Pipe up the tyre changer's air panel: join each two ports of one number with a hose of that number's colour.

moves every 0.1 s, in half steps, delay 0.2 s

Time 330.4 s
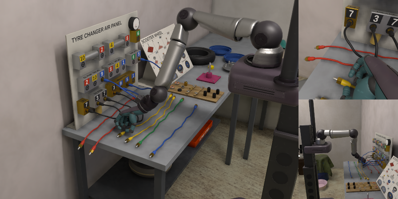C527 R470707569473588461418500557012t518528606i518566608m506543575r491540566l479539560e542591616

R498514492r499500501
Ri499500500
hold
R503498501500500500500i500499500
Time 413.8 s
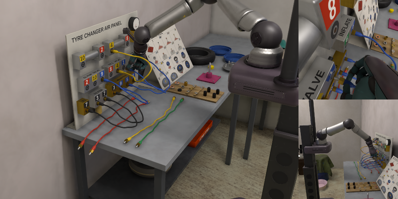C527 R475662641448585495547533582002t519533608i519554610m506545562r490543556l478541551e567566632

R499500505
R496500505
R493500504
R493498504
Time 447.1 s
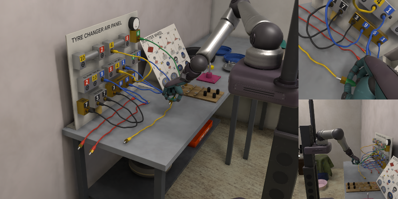C527 R527687609498600495416501554001t517535606i519557607m507545562r490543556l478542551e606584648

R495454547491544505500
R485458550492544507500e514488496
R479460551493544508500
R473464553496544509500
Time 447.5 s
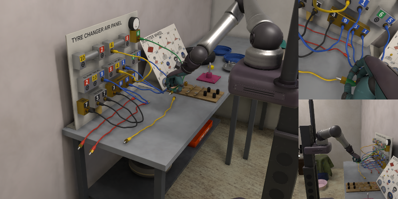C527 R528678616494599490432504573001t517535606i519557607m507545562r490543556l478542551e611578647

R469466555497544511500
R466470552499544510500e486508504
R464472553500544512500
R463472552503542512500
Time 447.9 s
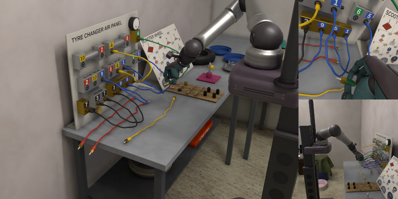C527 R523671625486598489454503589001t517535606i519557607m507545562r490543556l478542551e611578647

R462474550503542512500
R461474548505542513500t500513493
R459478549507544512500e457516502
R458478547508542514500e451522499
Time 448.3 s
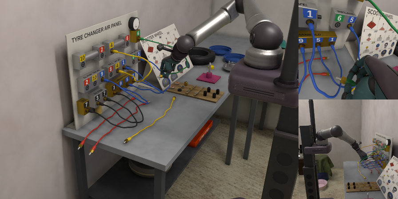C527 R516667635477597494478501598001t517535606i519557607m507545562r490543556l478542551e607579648

R457480546510542513500e445522497
R456482544510542513500e439520494
R454482545511542512500e432520491
R451486547513542511500e428522488
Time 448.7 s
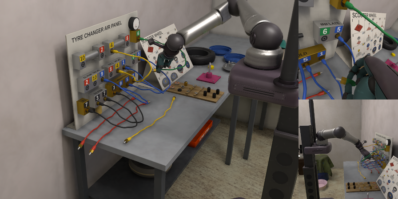C527 R508663644469595505504496600001t516535606i519557607m507545562r490543556l478542551e600582648

R449490548516542512500
R444496551517540513500
R441504550519536512500
R445510545518528511500
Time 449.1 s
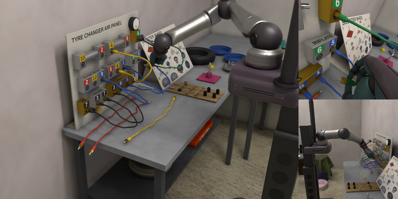C527 R499661653466592520530490595001t516535606i519557607m507545562r490543556l478542551e588586646

R455514538515520510500
R472510523511510507500
hold
hold
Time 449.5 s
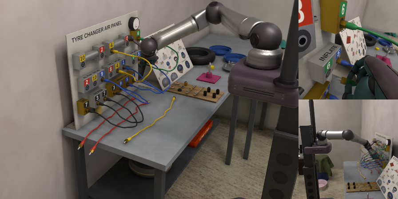C527 R489662661465587535547484587001t516535606i519557607m507545562r490543556l478542551e575591642

hold
hold
R500500500498506501500
R500500500499512503500e488518495
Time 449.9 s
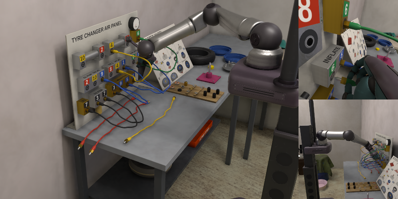C527 R488663663464585539549482585001t516535606i519557607m507545562r490543556l478542551e573592641

R497500499499518503500
R497500499501518502500
R497500502501512502500
R495500503
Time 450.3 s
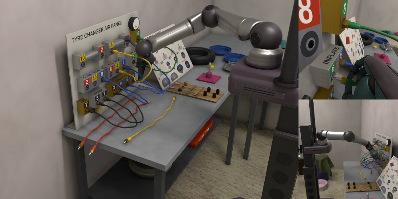C527 R487663663466585541555483582001t516535606i519557607m507545562r490543556l478542551e572594640

R493498504
R493496504
R493496504
R493494504
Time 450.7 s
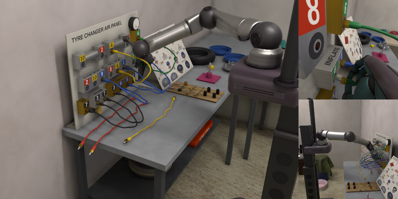C527 R486663664467585542559483579001t516535606i519557607m507545562r490543556l478542551e569595639

R493492504
R492488502
R489488504
R482490506
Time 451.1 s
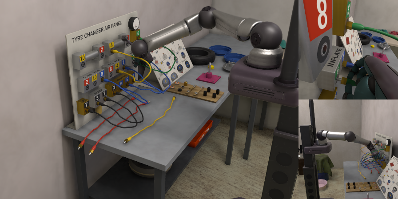C527 R485662665468585542559483579001t515535606i519557607m507545562r490543556l478542551e568595639

R477492509
R475494510
R474494508
R473496509t507514493i503484491
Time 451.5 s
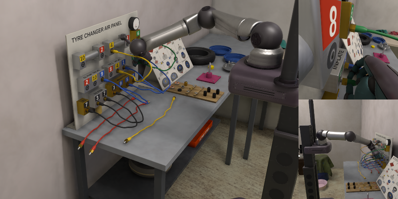C527 R483662666468585542559483579001t512535605i519557607m507545562r490543556l478542551e567594638

R472496507
hold
R481496504
R491498501
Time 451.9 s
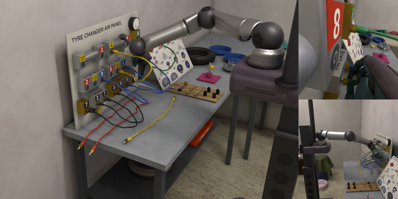C527 R483661666468585542559483579001t511536605i518558608m507545562r490543556l478542551e566595637

R498498497
R501498495
R501498495
hold
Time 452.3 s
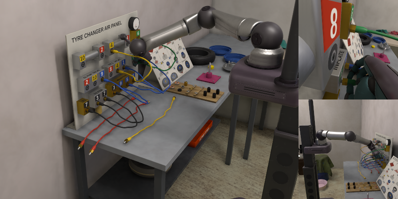C527 R483661666467584542559483579001t512536605i519558608m507545562r490543556l478542551e566594638

hold
hold
hold
R496496493t507519489i504480487
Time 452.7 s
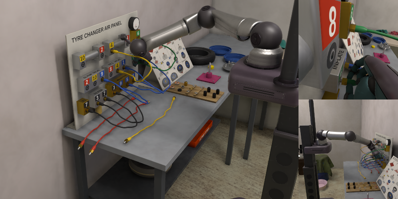C527 R483662666467585542559483579001t513535606i519557608m507545562r490543556l478542551e567594638

R495496491t507520488i504479486
R492496493t507520487
R489496497i505479485
R485496502
R480496505
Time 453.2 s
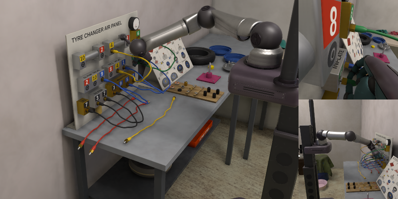C527 R483662665468585542559483579001t513536606i518557609m507545562r490543556l478542551e566594638

R473494506
R468494509
hold
hold
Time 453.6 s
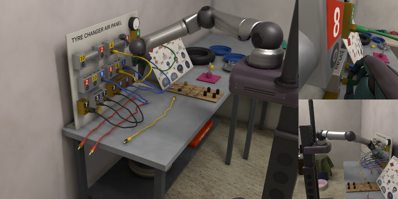C527 R483661666468585542559483579001t513536606i518558609m507545562r490543556l478542551e565594637

R485496502
R494496497
R500496493e507502505
R504498491
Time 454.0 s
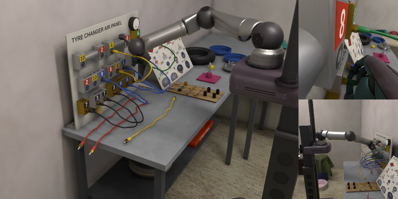C527 R482661666468585543560483579000t513536605i518558608m507545562r490543556l478542551e565594636

R504498491
R504496491
hold
hold
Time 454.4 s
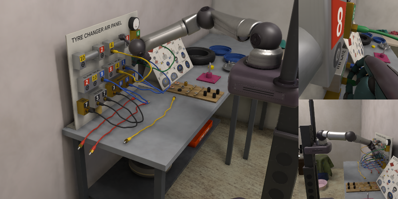C527 R482662666467585542559483579001t514536606i518558609m507545562r490543556l478542551e566595638

hold
R503498498
hold
hold
hold
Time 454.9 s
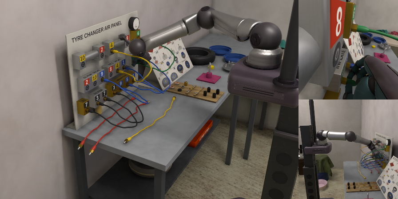C527 R482662666467585542559483579001t515536606i518557609m507545562r490543556l478542551e566595638

R502498499
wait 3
Rt505520488i505479486
Rt502510495i502489494
Rt500499500i500499500
Rt500497500i500502500
Rt500496500i499505500
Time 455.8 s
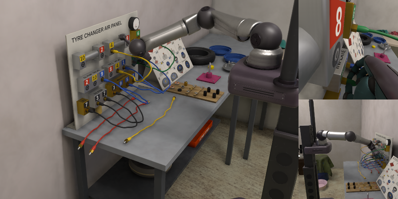C527 R482662666467585542559483579001t515535606i518557609m507545562r490543556l478542551e566595638

Rt501492501i499509499m500499503r500498502l500499502
Rt502493501i499508498m500498507r500499504l501498503
Rt503498500i500504499m500499508r500498507l501498506
Rm500499507
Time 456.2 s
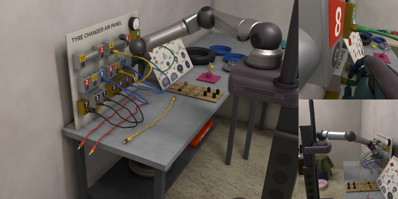C527 R483662666467585542558483579011t515528607i517564609m507544564r490542557l478541552e566595638

Ri500499500m500500505r500500504l500500503
Ri500499500r500500502l500500502
Rr500500502l500500502
hold
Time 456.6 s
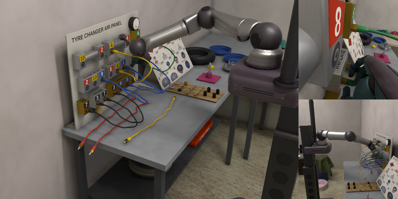C527 R482662666467585542558483579012t517528606i517566608m507543573r490541563l478540557e567595638

R508492493r500500502
R517484481501496502500m499500501r500499501
R524466465501490502500
R527446447499480503500
R518428432498472501500
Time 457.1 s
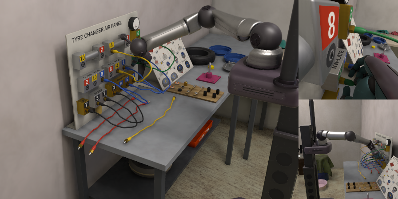C527 R484660664467584542558483580011t518528606i517566608m506543574r490540566l478539559e567594638

R506416418499462498500e533442509
R487412410499458498500e522444501
R476414407499454498500e514446496
R468420405498454497500e507446492
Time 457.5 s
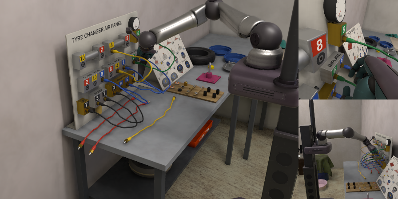C527 R486648652459584535543484589011t518528606i518566608m506543574r490540566l478539559e574585641

R463428401500454496500e497452488
R460438396499454494500e486462483
R456448389498456492500e478472483
R454462385497456490500e465480476
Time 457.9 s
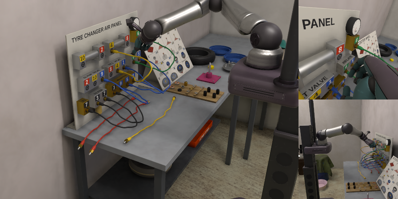C527 R481636637454585524520484597011t518528606i518566608m506543574r490540566l478539559e576576640

R452478382497458488500e453488471
R451494383497460488500e443496466
R449512384498462485500e438506464
R449530388499462482500e434518462
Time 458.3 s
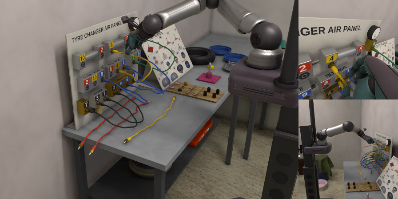C527 R473629617454588511493484599011t518528606i518566608m506543574r490540566l478539559e570571636

R451548392499464482500
R454564400501466481500
R456578408501470481500
R458586416502470480500e433548451
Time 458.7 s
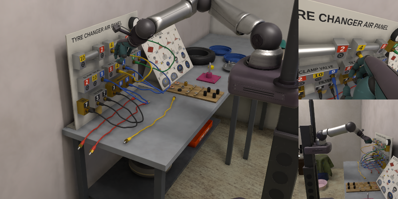C527 R463635594464593499467488594011t518528606i518566608m506543574r490540566l478539559e559573629

R462592418502472480500e437554451
R464594422503472482500e439558447
R468596424504472484500
R469598426506470483500
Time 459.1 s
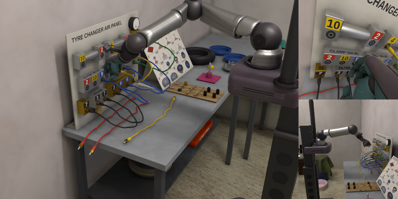C527 R455650579476597495450492586011t518528606i518566608m506543574r490540566l478539559e547581620

R471600426507468484500
R472602428509468483500
R475604429510468485500
R476604431508470486500e461568428
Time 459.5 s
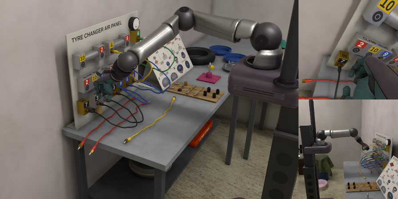C527 R450668566488599496434495575011t518528606i518566608m506543574r490540566l478539559e537590610

R475606433509470488500e467574427
R476606438507470489500
R479606443507472492500
R483596454503478494500
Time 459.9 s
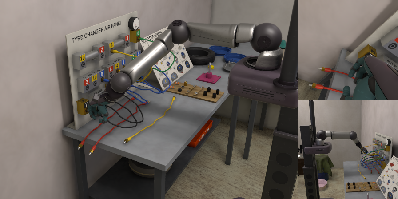C527 R445687554497600500421498561011t518528606i518566608m506543574r490540566l478539559e531600598

R488582472501484497500
R492554486497490499500
hold
hold
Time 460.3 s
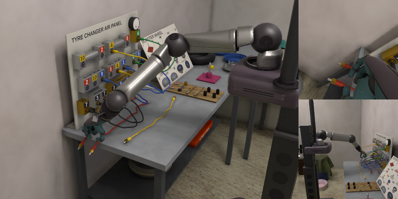C527 R442703547502600502414500550011t518528606i518566608m506543574r490540566l478539559e527611586

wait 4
R504496502
hold
hold
hold
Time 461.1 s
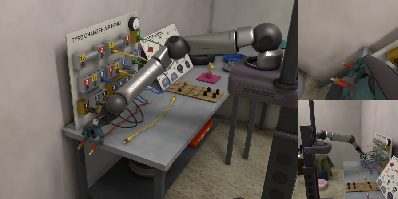C527 R442706546501600501413501549011t518528606i518566608m506543574r490540566l478539559e528613585

R503500501
R503510501498500501500
R501522502498498504500
R499536503
R498542504498498504500
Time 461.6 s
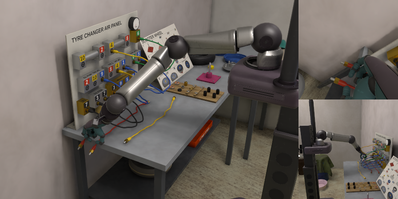C527 R442706546501600501413501549011t518528606i518566608m506543574r490540566l478539559e528613586

R498540501497500502500
R498530501
R501518502498500501500
hold
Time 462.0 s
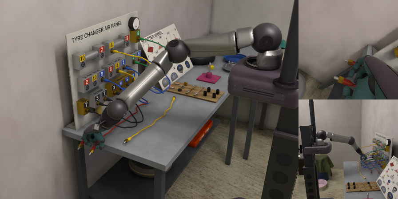C527 R441712547500600500412500548011t518528606i518566608m506543574r490540566l478539559e528617584

hold
hold
hold
Rt500505500i500495500
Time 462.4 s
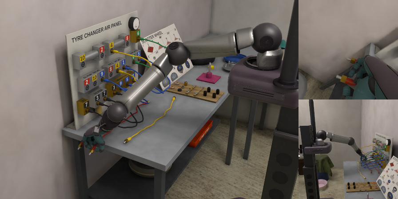C527 R441715547499600499412500548011t518528606i518566608m506543574r490540566l478539559e528619583

hold
Ri501495500
Ri501495500
Rt500501500i501495500
Rt500501500i500495500
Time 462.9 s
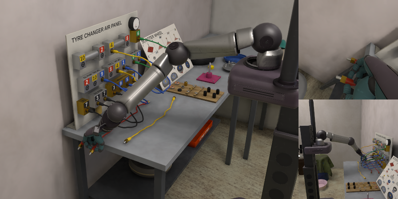C527 R441715547499600499412500548004t518533606i518561608m506543574r490540566l478539559e528619583

Rt500501499i500497498
Rt501507496i501493495m500500497r500501498l501500498
Rt502513492i503488491r500500497
Rt502514492i503488492m501500497r500500497l501500497
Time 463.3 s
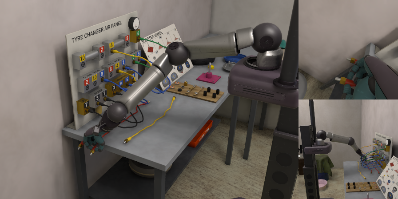C527 R441715547499600499412500548003t517533606i518558608m506543574r490540566l478539559e528619583

Rt502515493i502487493m501500497r500500497
Rm500500497r500500497l500500498
Rt502514493m500500497r500500497l500500498
Rm500500497r500500497l500500498
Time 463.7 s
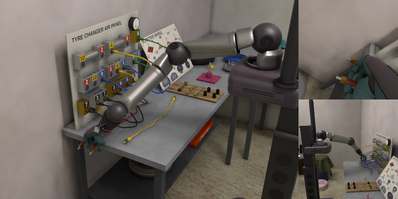C527 R441715547499600499412500548000t518535605i519557607m507543570r490540562l479540556e528619583

hold
Rm500500497r500501497l500501498
hold
hold
R504484500495504499500m500501498r499501499l500501498
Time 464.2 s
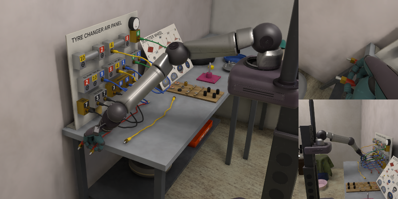C527 R441715547499600499412500548000t518535606i519557607m507543566r490540559l479540553e528619583

R511468498489508497500e503490521
R528446493481516495500e510478545
R550432487475522493500m500501499r500502499
R576424484471528494500
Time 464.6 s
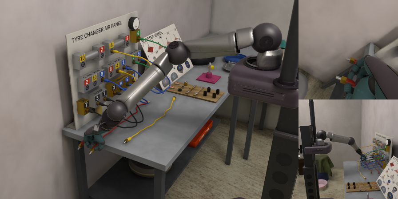C527 R441713547500600496413502550001t518535606i519557607m507544563r490541557l478541551e529618585

R599426480470532496500
R613432476472532500500e530472580
R621438474475532501500e537484576
R619432478478530501500
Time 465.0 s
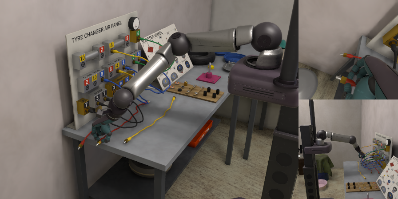C527 R452702543501598480422513561001t518535606i519557607m507545562r490543556l478541551e532612597

R612422482479530500500
R599408491479530500500
R587396498481528499500e533464553
R570384506485526497500e531462545
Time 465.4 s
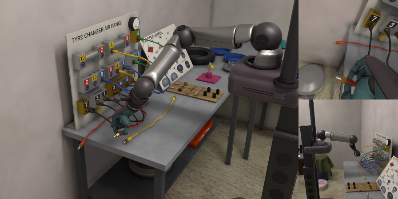C527 R472690539495594467435522572001t518535606i519557607m507545562r490543556l478541551e538608610

R557376511487522498500e528456540
R544370516489522497500e524446534
R534370519489520497500
R525366523491518496500e525442527
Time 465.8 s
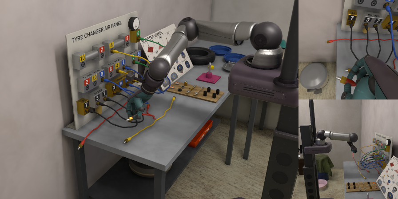C527 R484671539489591459447529580001t518535606i519557607m507545562r490543556l478541551e543601618

R518366524491516496500e525442523
R513366527493514495500e523446519
R511368531494514497500e526442517
R512368537494514497500e529446518
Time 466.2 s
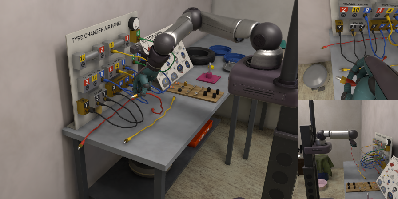C527 R489648542485588455457535583001t518535606i519557607m507545562r490543556l478541551e548591623

R515372542494514497500e534444519
R517374553494514497500
R518382563494514497500e555428524
R521398580494514497500e573434534
